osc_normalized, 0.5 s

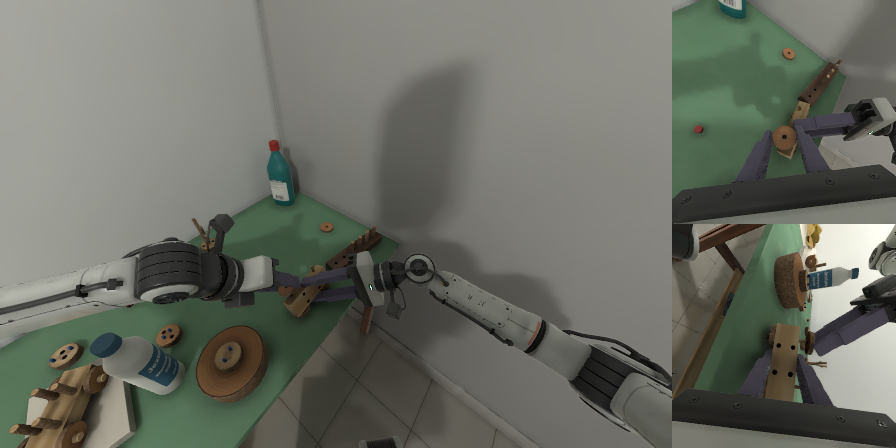R 450 24 763, 13 92 -37, 26 33 91, 43. L 440 81 813, 41 -37 -83, -10 -93 37, 43. Base. Head -6 43. Camera 152 -8 1257, 73 -7 -68, -10 -100 0

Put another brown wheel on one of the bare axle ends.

[0.000, 0.000, 0.000, 0.000, 0.000, 0.000, 0.49, -0.019, -0.022, -0.066, 0.000, 0.000, 0.000, 0.48, 0.000, 0.000, 0.000, 0.000, 0.000]
